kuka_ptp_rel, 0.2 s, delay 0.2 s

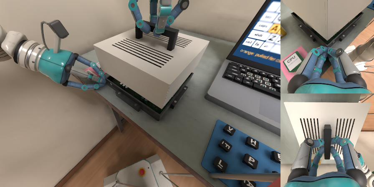R joints 78 49 -67 124 89 -91 16, 346 -136 997, 0 1 -100, 27 96 1, 17, tips 0 -15 122, 16 0 122, 0 16 122, -15 0 121. L joints 42 30 -53 91 -82 59 -109, 386 -1 867, -23 -79 -57, -79 -19 58, 0, tips 0 5 123, 6 0 124, 0 -4 123, -5 0 124. Torso joints 477. Base. Head -21 50. Camera 148 -26 1065, 60 -23 -77, -36 -93 0

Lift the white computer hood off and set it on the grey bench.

R: PTP_REL {A1 2.44, A2 1.01, A3 2.35, A4 -1.53, A5 3.83, A6 -1.95, A7 -1.38}
R: GRIP(2.2)
L: GRIP(0.5)
